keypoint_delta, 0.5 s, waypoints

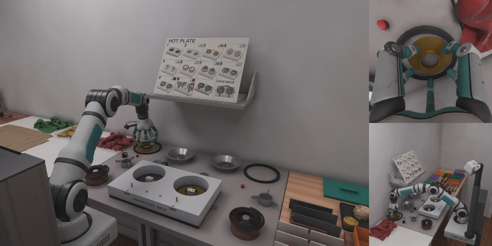R -224 570 1302, 4 100 8, 45 -8 89, 83, tips 0 -49 146, 47 -15 146, 28 40 146, -29 40 146, -46 -15 147. Base. Camera 609, 0 33 94, 100 1 0

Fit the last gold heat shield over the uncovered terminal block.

R499500498497500494502500502t500500500i500500500m500500500r500500500l500500500 B500500500
